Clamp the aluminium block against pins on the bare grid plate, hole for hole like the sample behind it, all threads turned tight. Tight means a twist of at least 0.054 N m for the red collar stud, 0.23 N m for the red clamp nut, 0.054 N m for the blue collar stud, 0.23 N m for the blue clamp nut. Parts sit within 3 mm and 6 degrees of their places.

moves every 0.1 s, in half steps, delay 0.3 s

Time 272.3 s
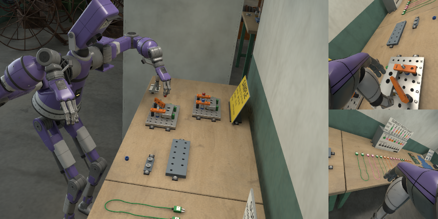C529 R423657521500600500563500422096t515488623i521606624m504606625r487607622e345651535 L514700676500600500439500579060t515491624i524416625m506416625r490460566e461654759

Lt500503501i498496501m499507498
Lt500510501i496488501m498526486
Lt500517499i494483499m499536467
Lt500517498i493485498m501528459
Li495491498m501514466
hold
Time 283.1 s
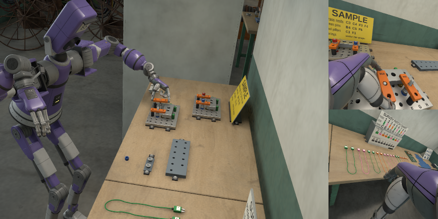C529 R404657499500600500564500423096t515488623i521606624m504606625r487607622e325651512 L513716677491568427401502513055t514500624i515405626m506455563r490457556e429659742

hold
hold
hold
hold
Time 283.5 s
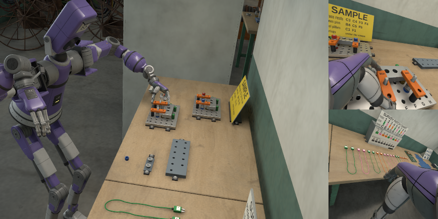C529 R404657499500600500564500423096t515488623i521606624m504606625r487607622e325651512 L514720677492568427401502513055t515500624i515405626m506455563r490456556e430660741

Lt501485501i501514502
Lt500497500i500502500
Lt500501500i500499500
L500500500t500501500i500499500
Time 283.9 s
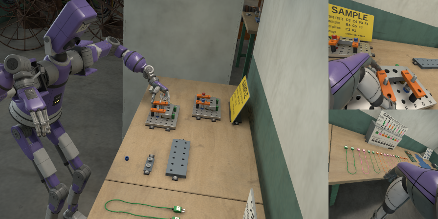C529 R404657499500600500564500423096t515488623i521606624m504606625r487607622e325651512 L513720677492568427401502513055t515500624i515405626m506455563r490456556e430660741

Lt500502500i500499500
Lt500502500i500498500
Lt500508499i500494498m500501503r500501503
Li500495499m500501507r500503506
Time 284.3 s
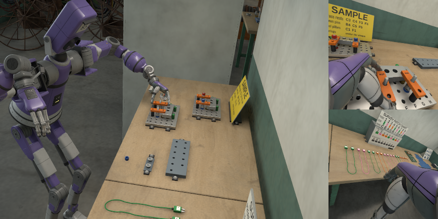C529 R404657499500600500564500423096t515488623i521606624m504606625r487607622e325651512 L513720677492568427401502513059t515503624i515402625m506455563r490456556e430660741

Lm500502507r500503507
Lm500500506r500502506
Lm500500504r500500504
Lm500499503
L500494500501500499500
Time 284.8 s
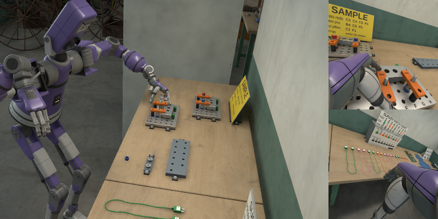C529 R404657499500600500564500423096t515488623i521606624m504606625r487607622e325651512 L513720677491568427401502513069t515510623i515396624m506457570r490460562e430660741

L500476500510502498500r500500501
L500462497517506496500
L498460493524508494500
L499460489529510494500
